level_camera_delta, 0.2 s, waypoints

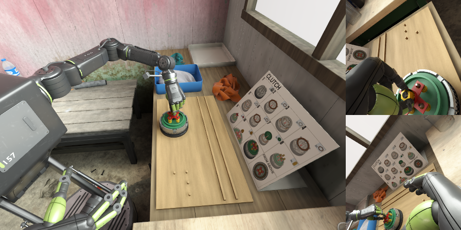R -176 343 171, 13 11 98, 96 24 -16, 96, tips 15 -12 123, 21 106 124, 4 106 125, -13 107 122, -28 104 102. L -20 559 615, 1 100 0, -34 0 94, 5, tips 16 -33 124, 16 -62 125, 6 -45 64, -10 -43 57, -22 -41 52. Base. Camera 1477, -3 69 73, 100 4 0

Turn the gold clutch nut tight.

R500500500 L501501498501552500495t501481493i502517494m500500500r500500499l500500500 B500500500
